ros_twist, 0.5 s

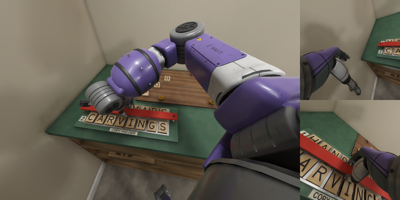R 445 -152 61, -3 -2 -100, 65 -76 0, 31, tips 14 23 124, 23 69 125, 6 69 125, -10 43 56. L 445 221 247, 0 0 -100, -100 0 0, 96, tips 15 12 123, 21 -106 124, 4 -106 125, -13 -107 122. Base. Head -40 47. Camera 152 -51 447, 52 -44 -73, -64 -76 0

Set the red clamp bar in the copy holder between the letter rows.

right_twist: {linear: {x: -0.006, y: -0.004, z: 0.000}, angular: {x: 0.00, y: 0.00, z: 0.00}}
right_gripper: {position: 0.016}
right_thumb: {thumb_x: 0.000, thumb_y: 0.000, thumb_z: 0.000}
right_index: {index_x: 0.000, index_y: 0.000, index_z: 0.000}
right_middle: {middle_x: 0.000, middle_y: 0.000, middle_z: 0.000}
right_ring: {ring_x: 0.000, ring_y: 0.000, ring_z: 0.000}
left_twist: {linear: {x: 0.000, y: 0.000, z: 0.000}, angular: {x: 0.00, y: 0.00, z: 0.00}}
left_gripper: {position: 0.096}
left_thumb: {thumb_x: 0.000, thumb_y: 0.000, thumb_z: 0.000}
left_index: {index_x: 0.000, index_y: 0.000, index_z: 0.000}
left_middle: {middle_x: 0.000, middle_y: 0.000, middle_z: 0.000}
left_ring: {ring_x: 0.000, ring_y: 0.000, ring_z: 0.000}
cmd_vel: {linear: {x: 0.000, y: 0.000}, angular: {z: 0.000}}
head: {pan: 0.00, tilt: 0.00}
